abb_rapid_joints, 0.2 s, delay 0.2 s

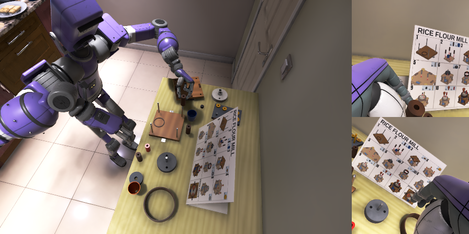R joints 156 67 -98 119 95 -77 37, 459 -215 1174, 0 0 -100, 96 29 0, 96, tips 15 -12 123, 21 106 124, 4 106 125, -13 107 122. L joints 82 71 -56 126 51 -45 99, 533 163 1041, 25 -71 -65, -94 -33 0, 11, tips 16 -28 124, 15 -62 125, 7 -45 63, -10 -43 56. Torso joints 421. Base. Camera 806 -394 1786, -27 48 -83, 86 51 1
T_ROB_R: MoveAbsJ [155.8,66.8,-98.3,118.9,95.0,-76.8,37.2], vmax, fine, tool0;
T_ROB_R: g_MoveTo 96.0;
T_ROB_R: Set_thumb [15.0,-12.1,123.1];
T_ROB_R: Set_index [21.1,105.7,124.2];
T_ROB_R: Set_middle [4.0,106.4,125.3];
T_ROB_R: Set_ring [-12.5,106.8,121.6];
T_ROB_L: MoveAbsJ [81.9,71.0,-55.6,125.5,51.0,-45.3,99.0], vmax, fine, tool0;
T_ROB_L: g_MoveTo 11.2;
T_ROB_L: Set_thumb [15.5,-27.6,124.3];
T_ROB_L: Set_index [15.4,-62.2,125.2];
T_ROB_L: Set_middle [6.5,-45.4,63.0];
T_ROB_L: Set_ring [-10.0,-42.6,55.9];
Set_torso [421.4];
Set_base [0.0,0.0,0.0];

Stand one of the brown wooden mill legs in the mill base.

T_ROB_R: Set_thumb [14.9,-12.0,123.1];
T_ROB_R: Set_index [21.1,105.6,124.3];
T_ROB_R: Set_middle [3.9,106.3,125.3];
T_ROB_R: Set_ring [-12.6,106.7,121.6];
T_ROB_L: MoveAbsJ [81.3,69.4,-56.0,125.1,49.3,-46.0,99.7], vmax, fine, tool0;
T_ROB_L: g_MoveTo 0.0;
T_ROB_L: Set_thumb [16.2,-40.6,121.1];
T_ROB_L: Set_index [16.8,-51.0,122.3];
T_ROB_L: Set_middle [6.5,-45.4,62.9];
T_ROB_L: Set_ring [-10.0,-42.7,55.9];
